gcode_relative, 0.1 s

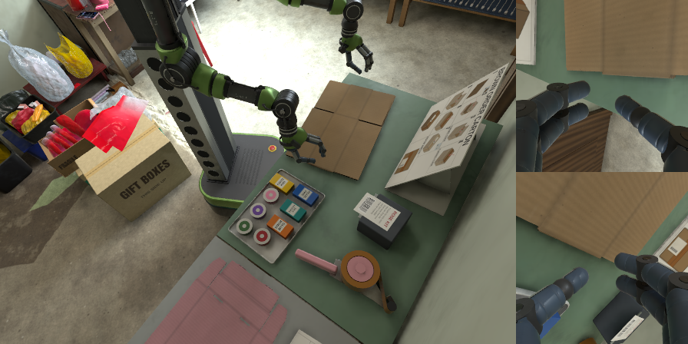R 464 -290 77, 64 -1 -77, 67 48 56, 24, tips 0 -21 145, 12 20 147, -12 20 147. L 601 155 79, 50 -44 -74, -71 28 -65, 23, tips 0 21 145, 12 -19 147, -12 -19 147. Base. Camera 545 -924 1007, -25 49 -84, 96 21 -16

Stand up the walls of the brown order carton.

T1 G91 G1 X-0.6 Y-1.9 Z-11.6 A0.0 B0.0 C0.0 S24.5
T2 G91 G1 X0.3 Y-1.5 Z-12.8 A0.0 B0.0 C0.0 S23.5
